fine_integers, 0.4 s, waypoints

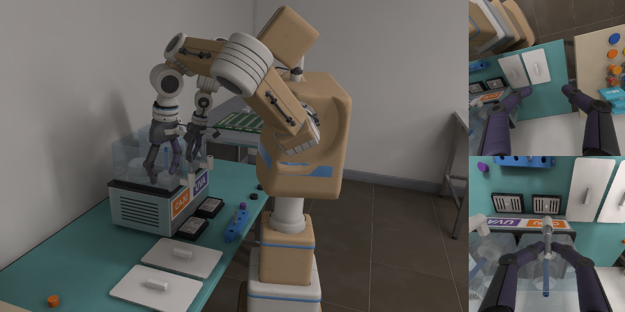R 372 -149 323, 20 -3 -98, 25 97 2, 6, tips 0 -10 146, 0 13 146. L 347 331 474, 8 -4 -100, 42 91 0, 48, tips 0 33 146, 0 -32 146. Base. Camera 106 1172 868, 7 -93 -37, -100 -9 3
37216,-14890,32257,3781,29085,-117,634,0,-1028,14562,0,1266,14582,34744,33140,47375,6635,29794,-263,4845,0,3296,14606,0,-3209,14640,0,0,0

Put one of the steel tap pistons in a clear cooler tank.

37187,-14921,29050,3778,29070,-101,0,0,137,14039,0,-513,13768,34751,33142,47370,6637,29801,-248,4872,0,3332,14541,0,-3189,14641,3,-2,0
